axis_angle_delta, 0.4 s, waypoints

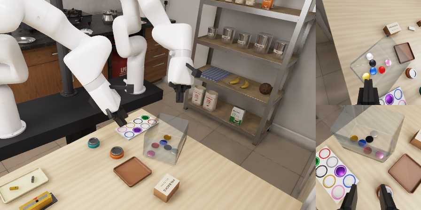R 441 -21 898, 36 41 -84, 76 -65 1, 37. L 519 201 951, 42 -34 -84, -23 -94 26, 0. Camera 1045 -420 1399, -61 59 -52, 66 75 7

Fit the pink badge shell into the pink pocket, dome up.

right position: 3.3 -10.4 5.9; rotation: 0.93 -0.33 0.15 2.0
left position: 2.5 -9.1 -3.5; rotation: -0.57 0.27 -0.78 21.6; gripper: 0.0
